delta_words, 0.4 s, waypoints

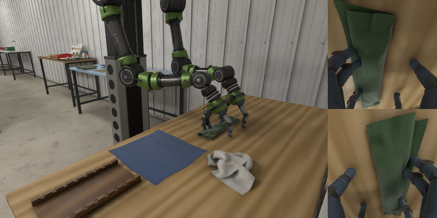R 234 400 831, 11 99 8, -73 3 69, 93, tips 0 -59 145, 12 59 146, -12 44 146. L 324 399 917, -7 99 -12, 73 -3 -68, 94, tips 0 59 145, 12 -58 147, -12 -46 147. Base. Camera 1279, 0 34 94, 100 1 0

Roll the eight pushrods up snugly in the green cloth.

R down 2 near 1 tipaway 0 close 2t500500500i500497501m500499500 L down 3 tipaway 0 close 7t500500500i500504501m500508499 B500500500
